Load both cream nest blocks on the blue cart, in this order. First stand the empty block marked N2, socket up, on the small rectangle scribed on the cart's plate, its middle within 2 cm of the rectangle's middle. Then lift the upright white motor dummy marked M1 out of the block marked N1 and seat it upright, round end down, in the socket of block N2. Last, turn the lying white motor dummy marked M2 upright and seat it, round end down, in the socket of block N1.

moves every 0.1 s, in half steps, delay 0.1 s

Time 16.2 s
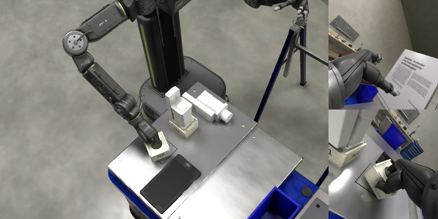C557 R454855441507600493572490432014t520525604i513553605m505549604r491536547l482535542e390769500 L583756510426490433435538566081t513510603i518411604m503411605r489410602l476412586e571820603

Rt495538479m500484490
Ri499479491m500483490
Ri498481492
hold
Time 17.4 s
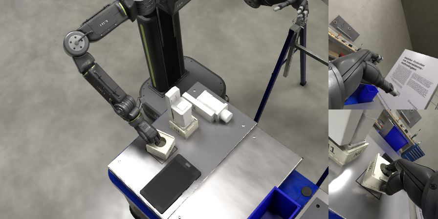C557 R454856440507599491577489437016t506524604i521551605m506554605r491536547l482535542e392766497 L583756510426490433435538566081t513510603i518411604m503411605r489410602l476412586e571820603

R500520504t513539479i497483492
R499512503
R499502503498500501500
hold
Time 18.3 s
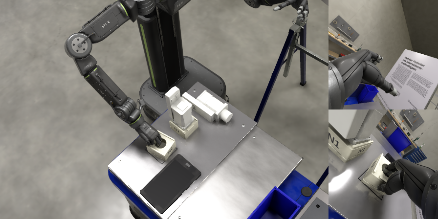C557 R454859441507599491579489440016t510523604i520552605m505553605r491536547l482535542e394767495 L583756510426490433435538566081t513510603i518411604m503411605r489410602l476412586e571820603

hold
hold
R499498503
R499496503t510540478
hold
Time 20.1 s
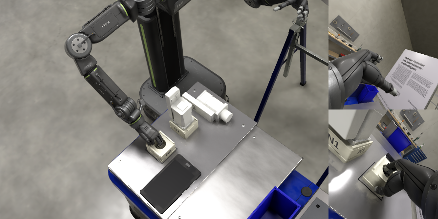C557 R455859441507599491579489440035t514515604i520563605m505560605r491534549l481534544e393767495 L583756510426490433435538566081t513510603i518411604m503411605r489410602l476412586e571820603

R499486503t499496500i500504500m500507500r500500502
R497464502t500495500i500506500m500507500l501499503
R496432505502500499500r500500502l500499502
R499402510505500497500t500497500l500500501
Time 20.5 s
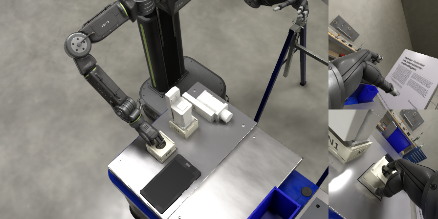C557 R454855440507599491579489439045t513511604i520568605m505568605r491534553l482533549e392765497 L583756510426490433435538566081t513510603i518411604m503411605r489410602l476412586e571820603

R502382520514502492500r500500502l500500501
R505374532522502487500
R507370543531502482500r500500502
R507370547534502480500
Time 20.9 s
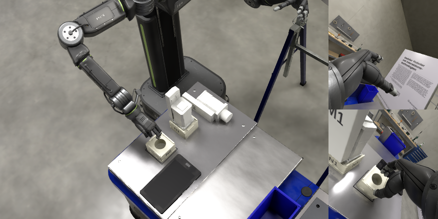C557 R455836444511599499577491437048t513509604i520570605m505570605r491534555l482533550e385760507 L583756510426490433435538566081t513510603i518411604m503411605r489410602l476412586e571820603

R510372552536504479500
R515376556538504478500
R524386565538504478500
R532400574538504478500
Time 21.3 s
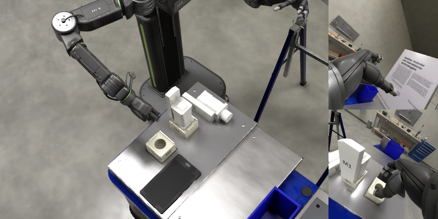C557 R457815453523595519575495434048t513509604i520570605m505570605r491534556l482533550e381759515 L583756510426490433435538566081t513510603i518411604m503411605r489410602l476412586e571820603

R536426572533504481500
R534452561528504484500
R526476543519502489500
R515488526
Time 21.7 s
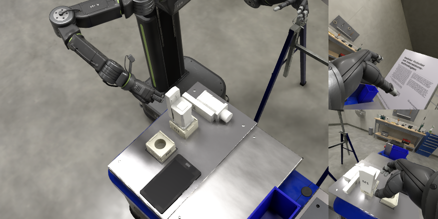C557 R463803465534588535573499432048t513509604i520570605m505570605r491534556l482533550e380758518 L583756510426490433435538566081t513510603i518411604m503411605r489410602l476412586e571820603

hold
hold
hold
R504500502
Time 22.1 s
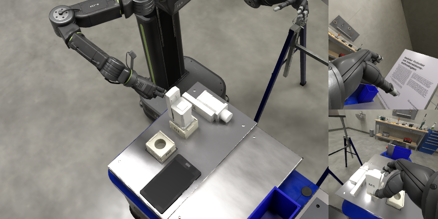C557 R464802467535586537573500432048t513509604i520570605m505570605r491534556l482533550e380758519 L583756510426490433435538566081t513510603i518411604m503411605r489410602l476412586e571820603

R514504496
R527510491
R538518486
R544524488
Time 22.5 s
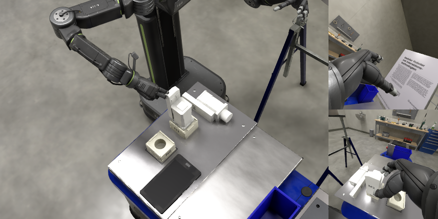C557 R467803465535586538573500432048t513509604i520570605m505570605r491534556l482533550e380758516 L583756510426490433435538566081t513510603i518411604m503411605r489410602l476412586e571820603

R543532498
R536540509
R528542516
R519538517t500503500i500497500m500497500
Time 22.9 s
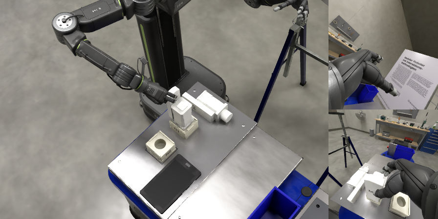C557 R474810465535586538573500432048t513509604i520570605m505570605r491534556l482533550e384758509 L583756510426490433435538566081t513510603i518411604m503411605r489410602l476412586e571820603

R513526513t500506500i500495500m500495500
Ri500495500m500495500
Ri500498500m500498500
R500500504t501516497i499492499m500492498r500500498l501500499
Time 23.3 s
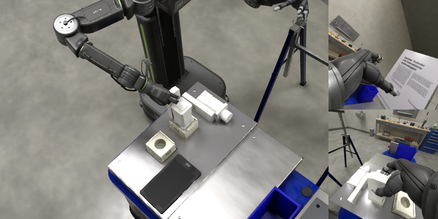C557 R476813466535586537573500432039t513514604i520565605m505565605r491534556l482533550e385758508 L583756510426490433435538566081t513510603i518411604m503411605r489410602l476412586e571820603

Rt500503500i500498500m500498500r501500500l501500500
Rt501513498i499493499m500493498r500500498l500500499
Rt499493502i500503501m500503501r500500501l500500501
Rt499494501
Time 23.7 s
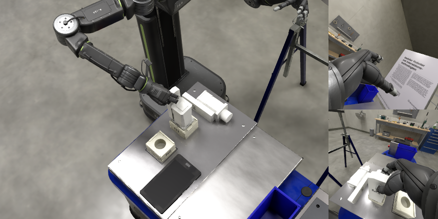C557 R476814467535586537573500432025t513522604i519560605m505560604r492534554l482533549e385758508 L583756510426490433435538566081t513510603i518411604m503411605r489410602l476412586e571820603

Rt499494501i500497501m500502501
hold
Ri500493500m500499500
Ri500493499m500501500
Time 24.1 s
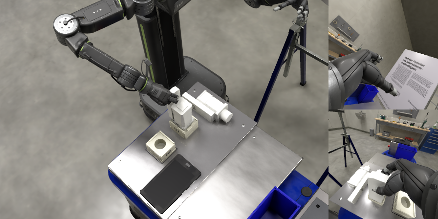C557 R476814466535586537573500432031t512516605i520558606m505562605r492534556l482533550e385758508 L583756510426490433435538566081t513510603i518411604m503411605r489410602l476412586e571820603

Rt500502500i500497499m501500500
Rt501511498i500495498m500496499r500500499l500500499
Rt501512498m500495499r500500498l500500498
Rt501508498
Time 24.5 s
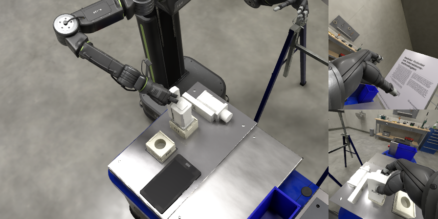C557 R476814466535586537573500432023t513522604i520555605m505559604r492534555l482533549e385758508 L583756510426490433435538566081t513510603i518411604m503411605r489410602l476412586e571820603

Rt500505499i499495499m500498500r500500498l500501498
Rt500506499i499493499m500498500
R499490503t500507499m500497500
R499476503t501510498i499492498m500496499r500501499
R499456503t501512498i499491498m500495499
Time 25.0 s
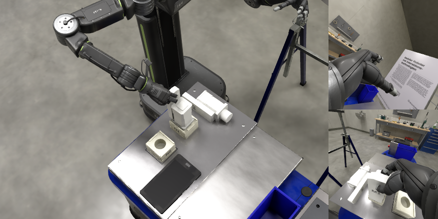C557 R476813466535586537573500432021t512522604i520554605m505558605r492534553l482534548e385758508 L583756510426490433435538566081t513510603i518411604m503411605r489410602l476412586e571820603

R499440503500500500500t503514497m500494498l501500499e493500511
R496426498501500502500t503515496i499490497m499493498r500500499e495506508
R492418486504500502500t503517495i498488496m499492497e498502501
R478428462506502506500t503518494r500500499e508504486
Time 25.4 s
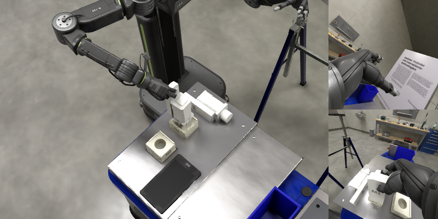C557 R476803466535586538573500432020t512522604i520553606m505557605r492535552l482534547e384758509 L583756510426490433435538566081t513510603i518411604m503411605r489410602l476412586e571820603

R463452434511502510500t503519494i498487496m500492497
R450472409513502513500t502520494m500492497l500500499
R443486396515502514500t502521493i498486495m500491497r500500499
R442494395514500515500t503522492i498485494m500490496
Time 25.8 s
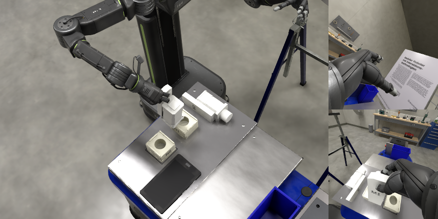C557 R468795452529585544572511431020t512522604i520553606m505556605r492534551l482534546e387759503 L583756510427490433435538566081t513510603i518411604m503411605r489410602l476412586e571820603

R444498398514500515500t503524492
R453506416511502514500t504525491i498484494
R469520444508502509500t504526490m499489495r500501499
R484524472
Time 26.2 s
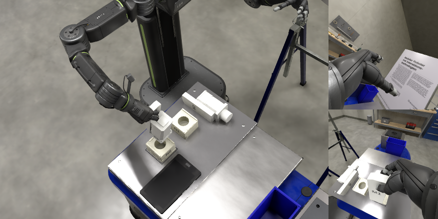C557 R460796438524583550570521432019t512522604i520552605m506556605r492534551l482534546e393759495 L583756510427490433435538566081t513510603i518411604m503411605r489410602l476412586e571820603

R492518491t504528489i497483493m499488495l500501499
R496508498499500503500t505529488
R498502501
Rt505531486i497481492m499487494r500500499
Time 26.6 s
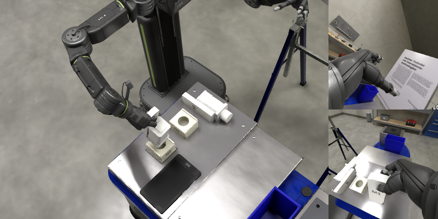C557 R458799435522583551570523432019t512523604i520553606m506556605r492535550l482534545e395760493 L583756510426490433435538566081t513510603i518411604m503411605r489410602l476412586e571820603

hold
Rt505533486i497480492m499486494l500500499
Rt505533484i497479491m499485493
Rt505534484r500500499
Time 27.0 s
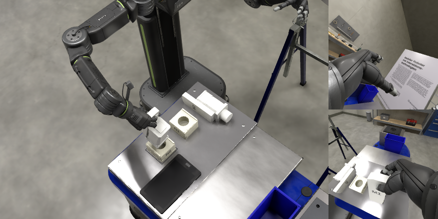C557 R458799435522583551570523432019t512523604i522552606m505556605r492535549l482534544e395760493 L583756510426490433435538566081t513510603i518411604m503411605r489410602l476412586e571820603

Rt506536483m499484493
Rt507537481i492480490
R500498504499504498500t509539480m499483492
R500498504498508497500i492479490m499482492r500501499
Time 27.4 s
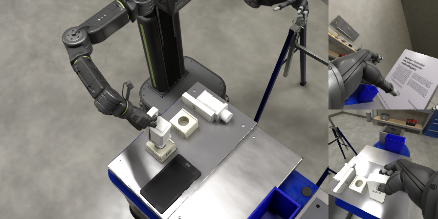C557 R459799435522583551570523432019t510523604i518552605m504556605r492535548l482534544e395760493 L583756510426490433435538566081t513510603i518411604m503411605r489410602l476412586e571820603

R500498504500512496500t510539479i498477489l500501499
R500498504499512494500t507540478i499475488
R500506504
R499512503
